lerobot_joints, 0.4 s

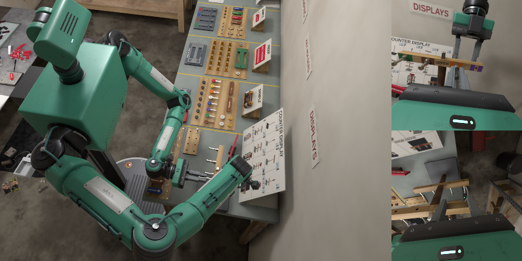R joints 101 29 -118 91 110 -74 -126, 584 -148 284, -21 0 -98, 1 -100 0, 50. L joints 40 4 -91 103 -48 -95 -96, 511 -120 279, 100 -3 -3, -3 -100 0, 9. Torso joints 830. Base. Camera 538 -515 1299, -8 51 -85, 99 17 1
{"right_j1.pos": 100.7, "right_j2.pos": 29.0, "right_j3.pos": -117.6, "right_j4.pos": 91.4, "right_j5.pos": 109.9, "right_j6.pos": -74.3, "right_j7.pos": -125.8, "right_grip.pos": 46, "left_j1.pos": 40.1, "left_j2.pos": 3.9, "left_j3.pos": -91.1, "left_j4.pos": 102.7, "left_j5.pos": -48.5, "left_j6.pos": -94.7, "left_j7.pos": -95.9, "left_grip.pos": 9, "t1.pos": 830.0, "forward.pos": 0.0, "left.pos": 0.0, "turn_left.pos": 0.0}

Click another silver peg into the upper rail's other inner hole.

{"right_j1.pos": 100.7, "right_j2.pos": 29.0, "right_j3.pos": -117.6, "right_j4.pos": 91.4, "right_j5.pos": 109.9, "right_j6.pos": -74.3, "right_j7.pos": -125.8, "right_grip.pos": 46, "left_j1.pos": 40.0, "left_j2.pos": 4.4, "left_j3.pos": -90.0, "left_j4.pos": 104.1, "left_j5.pos": -45.3, "left_j6.pos": -93.6, "left_j7.pos": -97.0, "left_grip.pos": 0, "t1.pos": 830.0, "forward.pos": 0.2, "left.pos": -0.1, "turn_left.pos": 0.0}
